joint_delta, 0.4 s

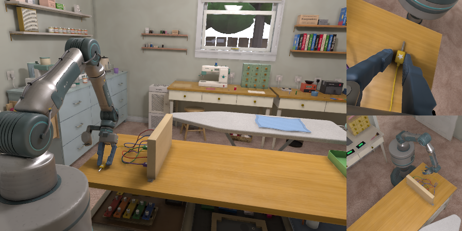R joints 26 53 101 -3 61 -2, 393 -188 799, -54 20 -82, 35 94 0, 28. Torso joints 184. Base. Camera -684 -257 1382, 92 -24 -30, -24 -97 4

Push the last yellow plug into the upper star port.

R501500502497498496472 B500500500
